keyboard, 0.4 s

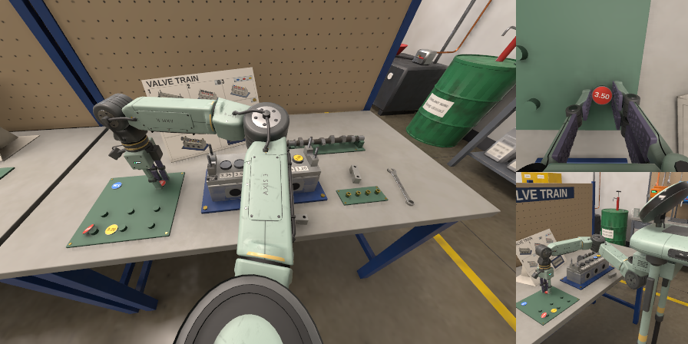R -338 436 398, 0 100 0, -13 0 99, 30. Base. Head -7 45. Camera 460, 0 70 71, 100 0 0

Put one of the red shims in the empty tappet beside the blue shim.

> r4 x4
